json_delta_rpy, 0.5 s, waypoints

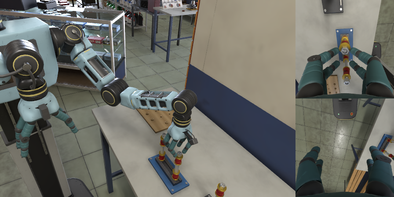R 412 -8 392, 0 0 -100, 0 100 0, 112, tips 19 -66 131, 19 66 131, -19 66 131, -19 -66 131. L 557 381 185, 1 0 -100, -29 -96 0, 24, tips 19 20 131, 19 -20 131, -19 -20 131, -19 20 131. Base. Camera 883 -94 802, -60 57 -57, 67 74 3

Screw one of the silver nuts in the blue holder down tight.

{"right": {"position": {"x": 0.0, "y": -0.7, "z": 0.0}}, "left": {"position": {"x": 7.9, "y": -21.3, "z": 0.0}, "rotation": {"roll": 0.0, "pitch": 0.2, "yaw": 77.9}, "grip": 0.21, "thumb": {"thumb_x": 0.0, "thumb_y": -0.1, "thumb_z": 0.0}, "index": {"index_x": 0.0, "index_y": 0.3, "index_z": -0.1}, "middle": {"middle_x": 0.0, "middle_y": 0.3, "middle_z": -0.1}, "ring": {"ring_x": 0.0, "ring_y": -0.4, "ring_z": 0.3}}, "base": {"forward": 0.4, "left": -0.1, "turn_left": 0.0}}
